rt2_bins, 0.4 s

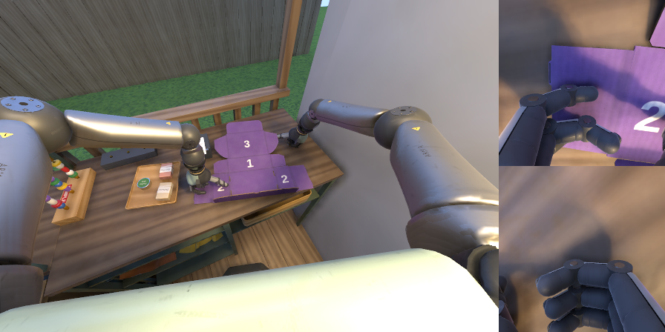R 744 -312 -4, 34 10 -93, -30 -93 -21, 55, tips 0 -94 133, 23 -21 97, 0 -21 98, -23 -21 95. L 512 150 6, 1 8 -100, 4 -100 -8, 63, tips 0 103 126, 23 7 133, 0 22 97, -23 7 133. Base. Head -7 53. Camera 130 -8 656, 59 -8 -80, -12 -99 0

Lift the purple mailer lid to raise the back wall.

0 112 128 163 126 142 145 149 128 131 131 128 128 128 128 128 128 128 128 130 128 128 128 128 128 128 129 128 128 128 128 128 128 128 128 128 128 128 128 128 128 128 128 128
